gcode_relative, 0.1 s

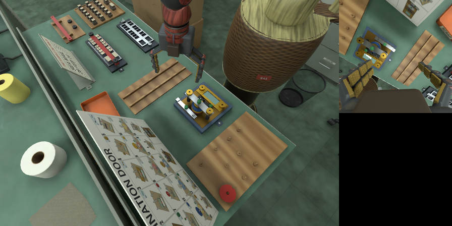R 392 -359 162, 0 0 -100, 0 -100 0, 132. Base. Camera 784 -268 635, -44 -15 -88, -24 97 -4

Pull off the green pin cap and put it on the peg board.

G91 G1 X5.4 Y9.9 Z-0.4 A0.0 B0.0 C-3.5 S92.0
